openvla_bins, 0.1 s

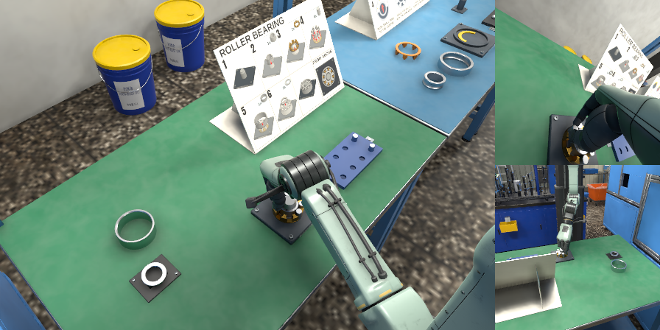R 67 83 937, 7 65 75, -24 -72 65, 1, tips 20 43 148, 21 72 150, 8 54 76, -13 51 68. Camera 818, 1 -66 -76

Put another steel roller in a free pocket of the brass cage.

128 128 128 128 128 128 0 128 128 128 128 128 128 128 128 128 128 128 128
